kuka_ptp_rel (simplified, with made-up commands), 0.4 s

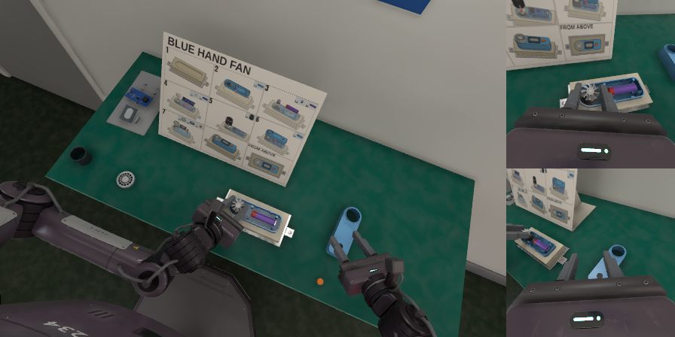R joints 44 98 -95 124 9 3 -117, 414 -292 118, 67 47 -57, 58 -82 0, 48. L joints 26 28 -96 112 62 -58 -158, 404 -20 65, 76 -21 -61, -27 -96 0, 34. Torso joints 732. Base. Camera 227 -87 776, 38 9 -92, 38 -92 6

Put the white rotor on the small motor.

R: PTP_REL {A1 0.01, A2 -0.04, A3 0.02, A4 -0.05, A5 -0.04, A6 0.01, A7 0.03}
L: PTP_REL {A1 -0.18, A2 -0.13, A3 -0.20, A4 -0.68, A5 -0.04, A6 0.82, A7 0.41}
L: GRIP(49.2)
